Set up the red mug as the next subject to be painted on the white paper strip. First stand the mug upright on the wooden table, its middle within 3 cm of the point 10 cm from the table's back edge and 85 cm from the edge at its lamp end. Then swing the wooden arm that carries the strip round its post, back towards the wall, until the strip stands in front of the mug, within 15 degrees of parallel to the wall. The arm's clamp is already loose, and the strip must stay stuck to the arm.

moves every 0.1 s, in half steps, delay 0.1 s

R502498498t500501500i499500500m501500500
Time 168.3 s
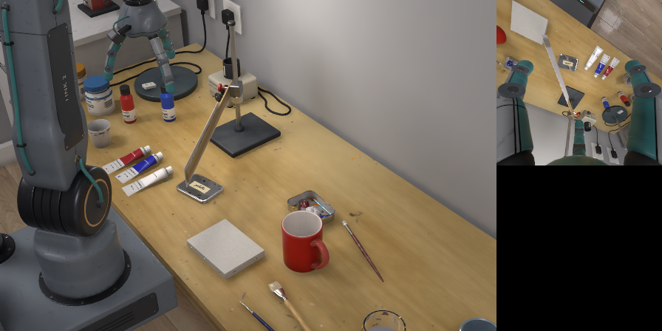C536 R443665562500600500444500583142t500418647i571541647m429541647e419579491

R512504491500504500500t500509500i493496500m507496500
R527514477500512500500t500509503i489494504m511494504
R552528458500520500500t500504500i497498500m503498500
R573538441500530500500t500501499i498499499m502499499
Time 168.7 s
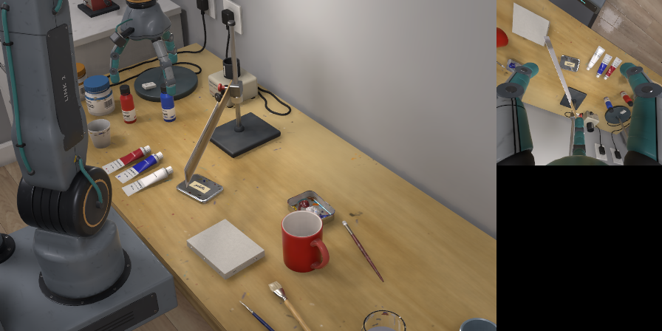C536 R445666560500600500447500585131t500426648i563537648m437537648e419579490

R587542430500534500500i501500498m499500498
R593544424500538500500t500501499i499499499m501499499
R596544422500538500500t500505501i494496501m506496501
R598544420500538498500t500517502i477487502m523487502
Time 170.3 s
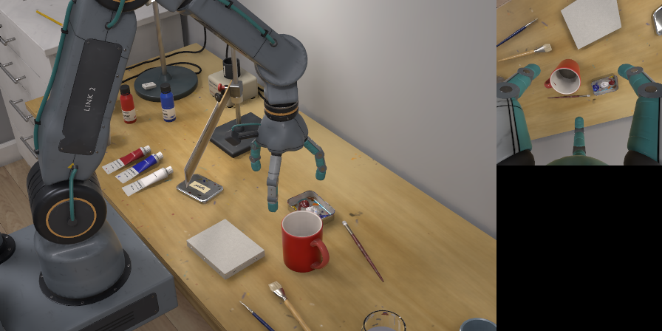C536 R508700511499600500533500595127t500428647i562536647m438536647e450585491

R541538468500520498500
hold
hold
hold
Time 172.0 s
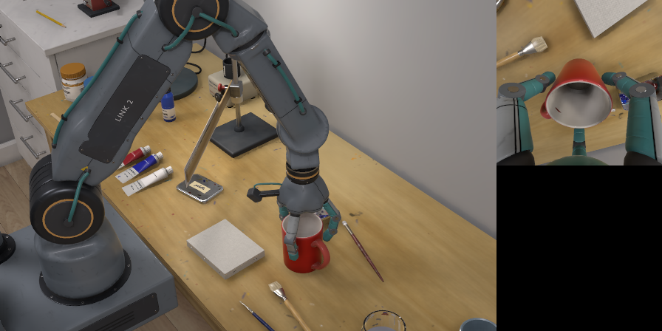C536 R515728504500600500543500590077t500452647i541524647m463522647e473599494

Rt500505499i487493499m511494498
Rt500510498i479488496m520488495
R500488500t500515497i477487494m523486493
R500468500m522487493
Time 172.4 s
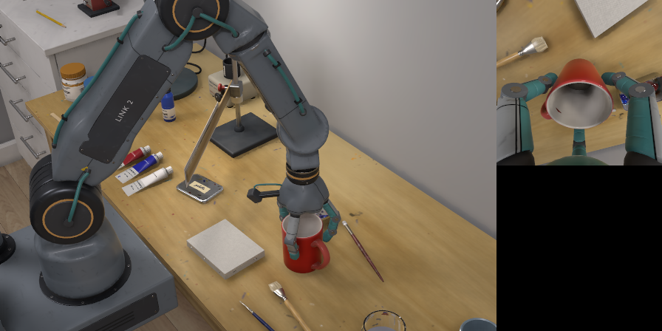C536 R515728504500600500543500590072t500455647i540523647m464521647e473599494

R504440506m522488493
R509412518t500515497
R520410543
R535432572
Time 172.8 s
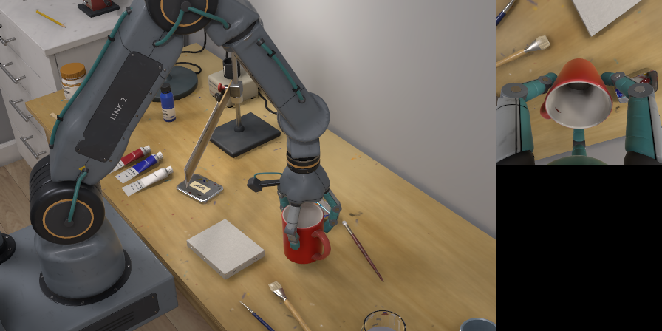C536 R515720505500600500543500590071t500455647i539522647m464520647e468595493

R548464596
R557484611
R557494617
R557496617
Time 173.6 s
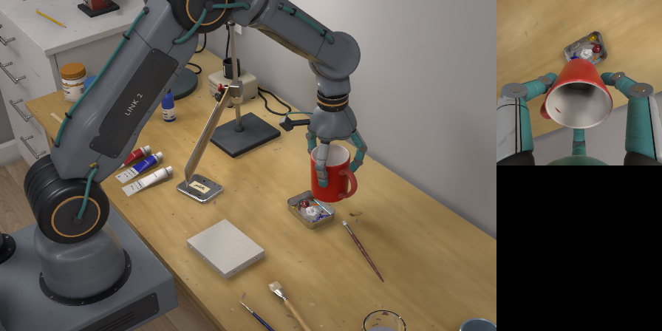C536 R533712540500600500543500590071t500455647i539522647m464520647e475605510

R555506613
R553520606
R542540586
R528558555
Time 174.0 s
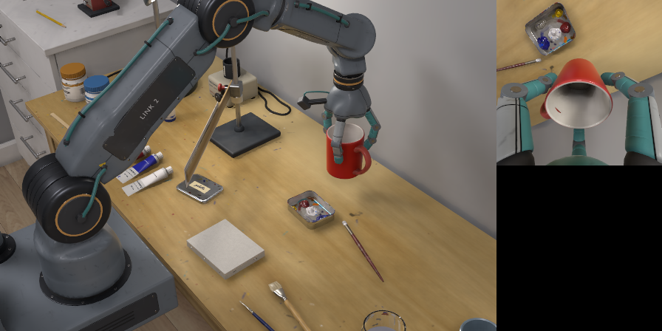C536 R542713560500600500543501590071t500455647i539522647m464520647e482618521

R513564527
R504558508i479490495m521487493
R500544500
R498530498
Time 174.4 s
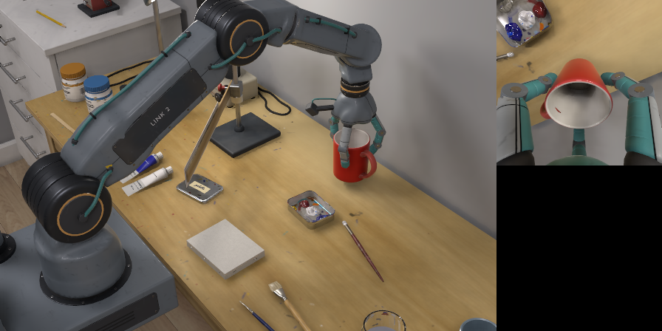C536 R546724567500600500543500590071t500455647i539522647m464520647e486629527

R498514498
R498504498
hold
hold
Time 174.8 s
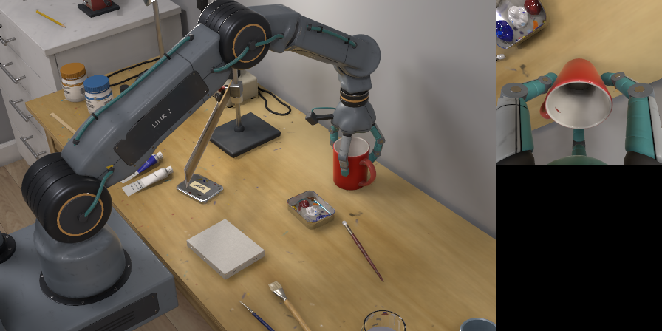C536 R546728567500600500543500590071t500455647i539522647m464520647e487630527

hold
hold
R498496496
hold
R498496496
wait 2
Rt500508499i489494498m511493497
Rt500499500i500500501m501500500
R498492498t500498500i502501500m498501500
R498484498t500496500i503502500m497502500
R498460498t500490500i508505500m489507500
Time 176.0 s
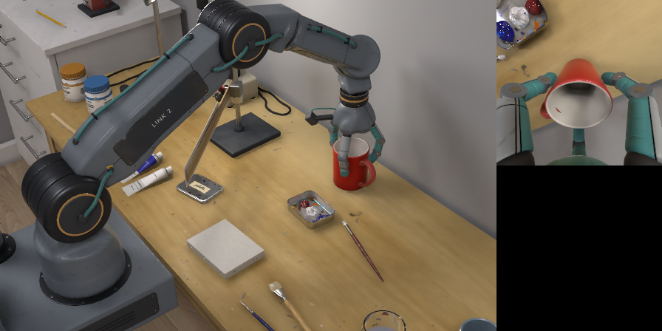C536 R546728567500600500543500590075t500453647i540523647m462521647e487630527

R498434498t500489499i510506499m486509499
R500418500t500493500i507504500m490506500
R500418498m496503500
R500440498
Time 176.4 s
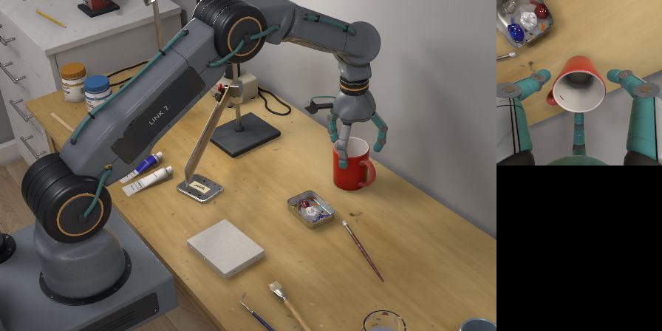C536 R546719567500600500543500590098t500443646i549528647m451528647e485626526

Rm501500500
hold
hold
hold
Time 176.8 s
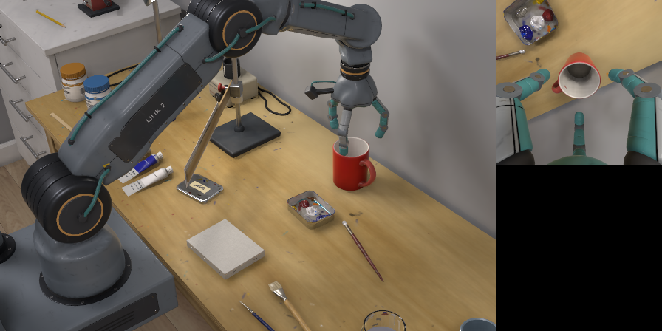C536 R546712567500600500543500590099t500443647i550529647m450529647e484623525

R486480505502504502500t500512500i491494500m510494500
R468460511504508502500
R441440517508510502500i490495500m510494500
R419432520510512502500t500509500i490494500m510494500
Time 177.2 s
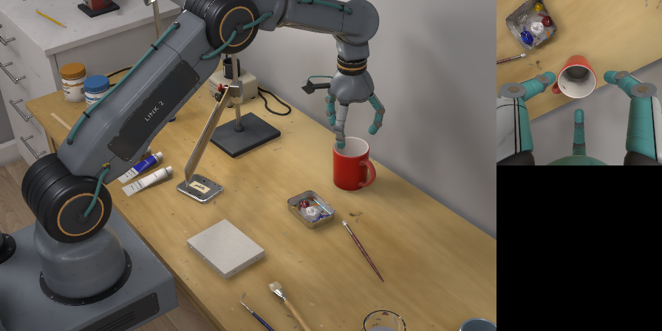C536 R543708568499600502546499589080t500453647i543524647m458524647e482621525

R401434522512514505500t500511500i489494500m510494500
R391440523512514505500t500508500i493496500m506497500
R383452527512514505500t500505498i493496498m507496498
R381462531512514505500t500503500i496498500m503498500
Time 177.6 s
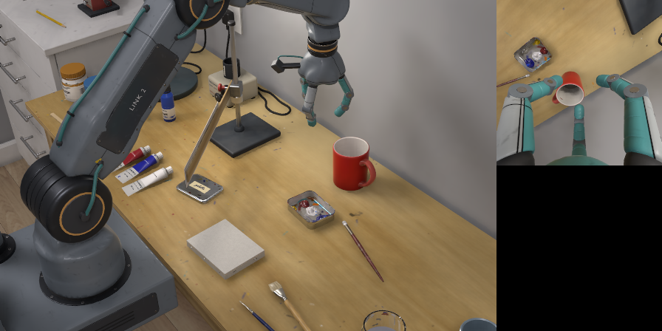C536 R526698572498600508552494585059t500463647i533519647m467519647e471608522

R380472535510512504500t500507499i492495498m508495498
R380480539510512506500t500502501i499500501m501500501
R382486545510512506500t500505499i492496498m508496498
R386492553512512505500t500498501i502502501m498502501
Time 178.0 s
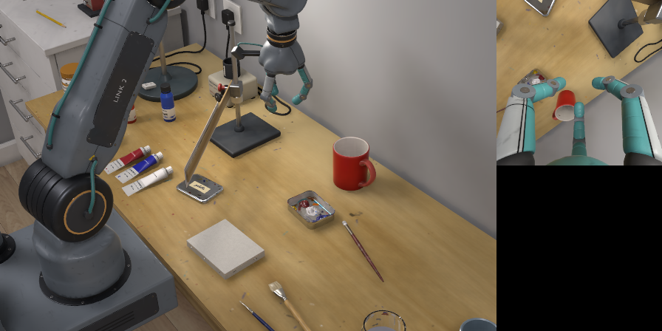C536 R506693579497599515559490580048t500468646i527516646m473516646e458598520

R389498561510512504500t500498500
R395502569510512504500
R402508578510512504500
R412510584510510504500i501500500
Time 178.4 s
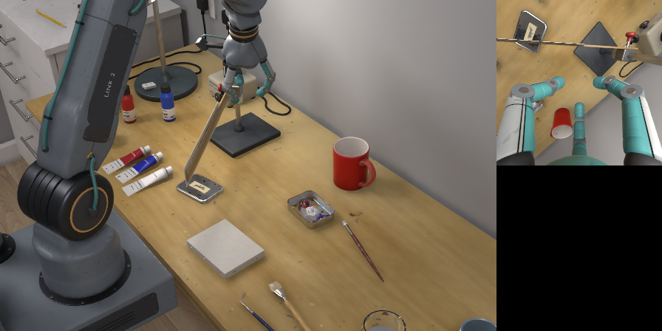C536 R487693590496598520565487575051t500466646i528517647m472517647e448594521

R431512577510508504500m499500500
R449510562508506502500
R472506537
hold
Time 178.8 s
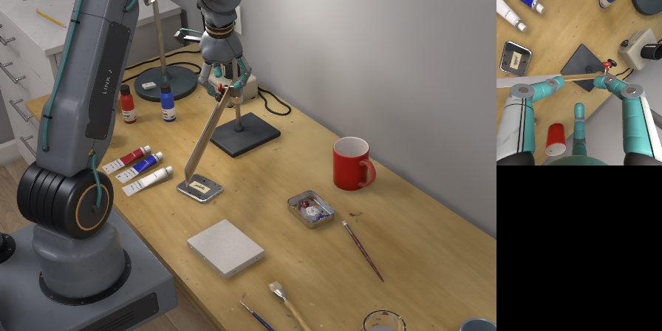C536 R475695603496597525569485571052t500466646i529517647m471517647e444596527

hold
R500498500
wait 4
R502498498
hold
hold
R502498498
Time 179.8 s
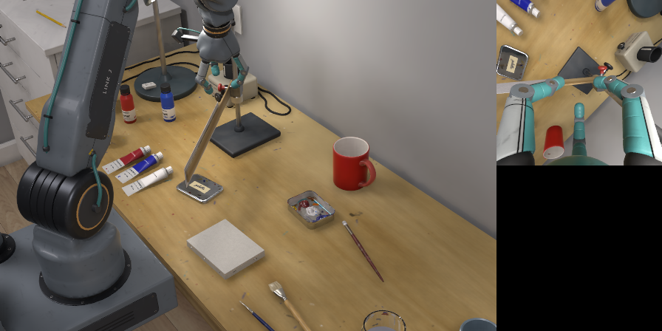C536 R475696604496597526569484571052t500466646i529517647m471517647e443596528

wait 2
R500510498t500511500i489494500m510494500
R500522500500502500500
R500538502t500512500i489494500m511494500
R502548504i498499499m505497499
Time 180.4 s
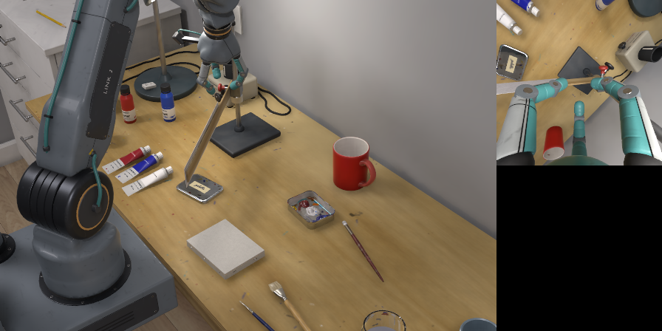C536 R475697604496597526569484571037t500474647i522513647m477513647e444597529

R502548504t500504499i494496498m505497498
R502542502500502500500t500504500i496497500m504498500
R500530500t500504500
R500522500m502498501
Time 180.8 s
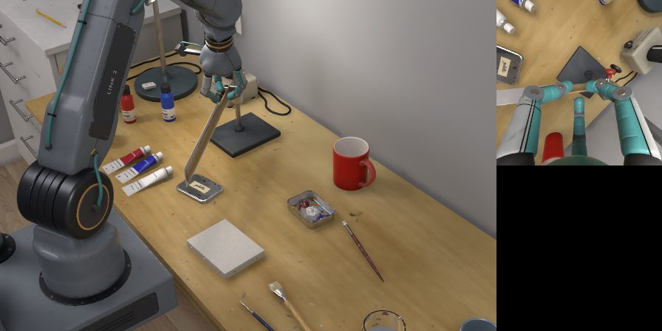C536 R475705605496597525570485570022t500481646i516509646m483510646e446600532

R500512500t500503499i496498498m504498498
Rt500499500i499500500m501500500
R500500498t500500501m501500500
Rt500500501m499500501
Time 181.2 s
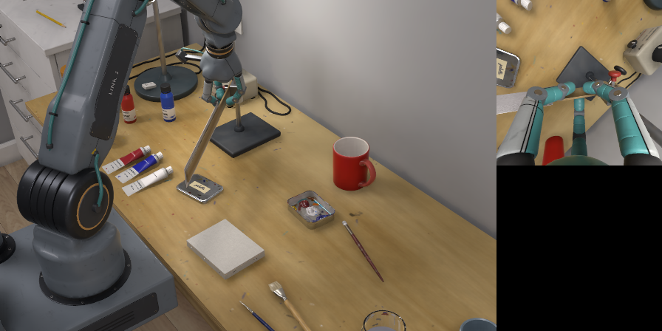C536 R475708605496597525570485570015t500484646i513507646m487508646e446601534

hold
hold
R506498496502492500500
R510498494502482500500
R518498491500470500500
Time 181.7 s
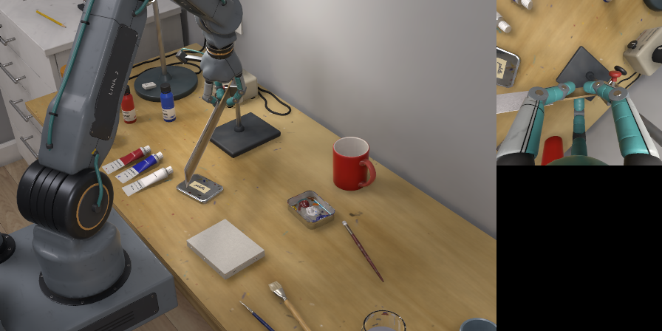C536 R475708605495597526569484571017t500484647i514508647m486508647e446601534

R522498491500462500500
R524498491500456500500
R526498491500456500500
R526498493500456500500
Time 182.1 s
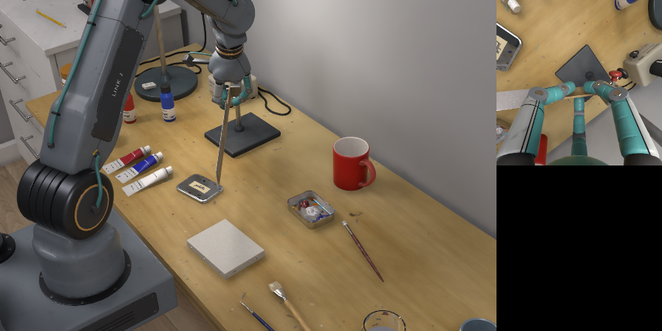C536 R479708604490596524551484584017t500484647i514508647m486508647e450603534

R528498495500456500500
R528498497500454500500
R528498499500454500500t500500499
R526498501500456500500i500500499
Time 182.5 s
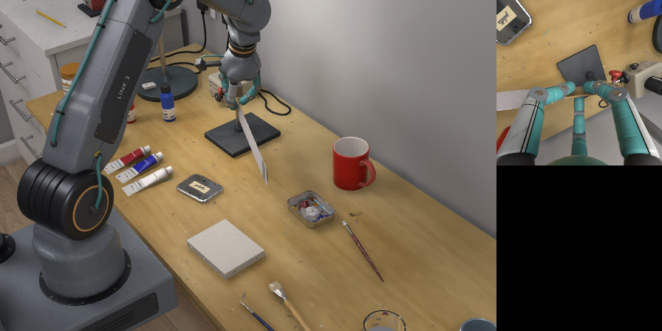C536 R483708603484597521527484595017t500484647i514508647m486508647e454606535

R526498501500456500500
R524498503500460500500
R520498503500466500500
R516500503500474500500t500502500i497499499m503498499
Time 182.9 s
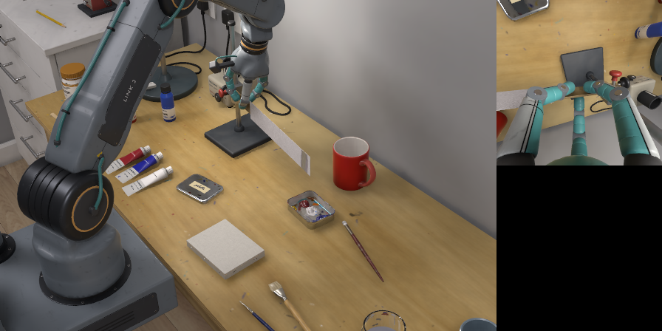C536 R487708604479597516502484599017t500484646i514508646m486508647e458611537

R510498502500480500500t500504498i494497497m507496496
R506498500t500503499i495497498m505497498
hold
Ri499500500
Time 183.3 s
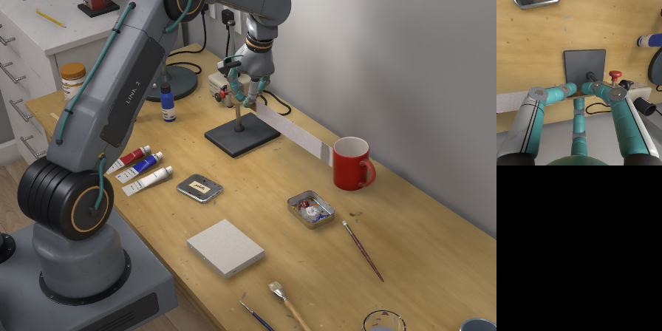C536 R489709604477597513491485598009t500486645i511506644m490505644e460614539

Ri499500500
Rm501500500
hold
R498496498i499500500
R496494496i500500499m500499500
R496482494t500498500i502501500m498501500
R498464494t500495500i504502500m496502500
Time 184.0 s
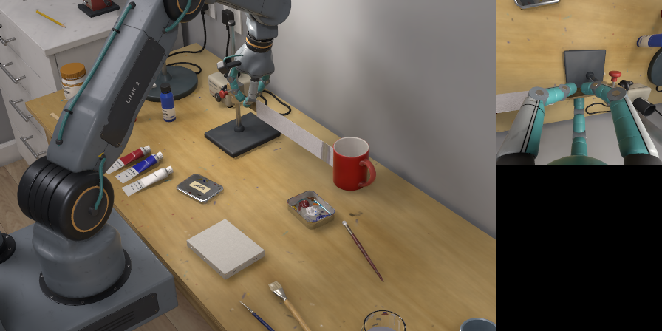C536 R489708604478597513491485598009t500487645i511505644m490506645e460613539

R500438490t500488501i510506501m489507500
R503416482t500477501i520512502m478513501
R497404468t500470501i529517501m470517501
R488408449t500474500i525515501m475515501
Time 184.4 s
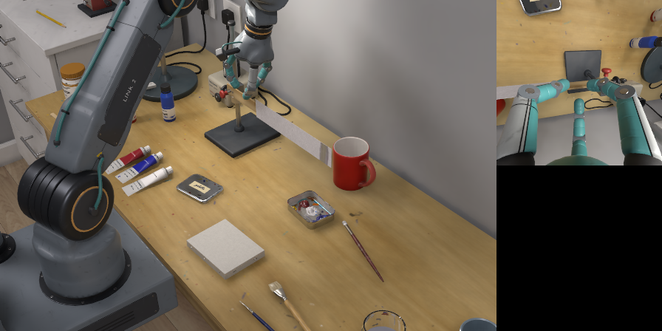C536 R489698602478597513491484598042t500469646i524513646m475514646e459610536

R477418433t500484500
R469426421i508505500
R471436421t500497500
R475450433
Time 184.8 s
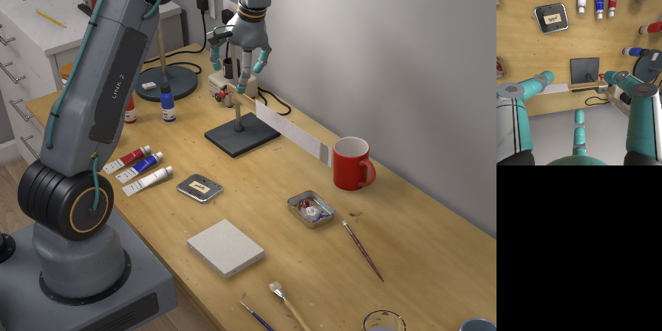C536 R485684591478597514491484598087t500449646i544525647m456526647e453599526

R482466453
hold
R496492490
hold
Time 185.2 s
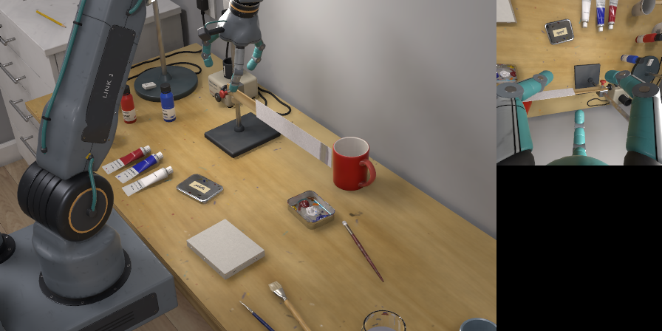C536 R482678584478597514491484598088t500448646i545526647m455526647e448593518

hold
hold
hold
hold
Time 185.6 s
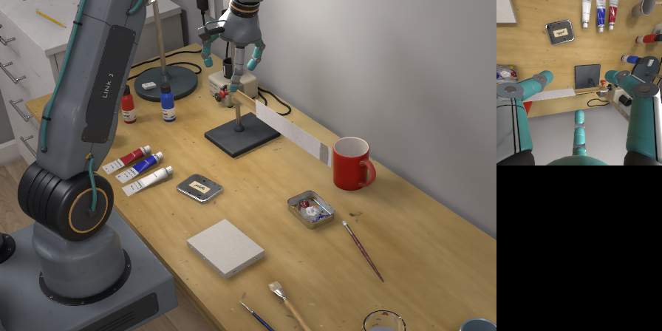C536 R483678584478597513491485598088t500448646i545526647m455526647e448593518

hold
hold
hold
hold
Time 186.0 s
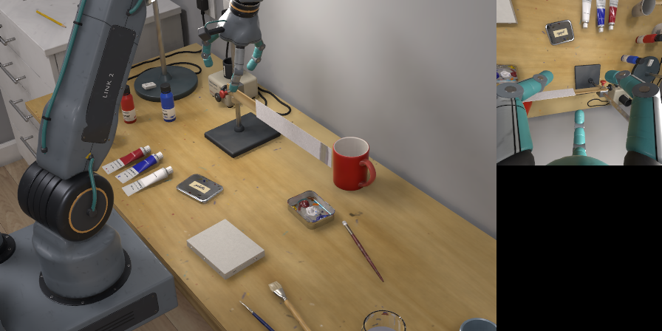C536 R483678584478597513491485598088t500448646i545526647m455526647e448593518

done
